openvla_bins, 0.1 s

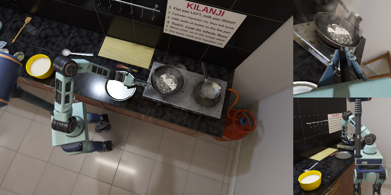R -4 -99 1349, 88 21 43, 29 48 -83, 22. Base. Camera 2244, 0 -29 -96

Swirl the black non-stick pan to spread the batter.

128 127 125 123 131 127 22 128 128 128
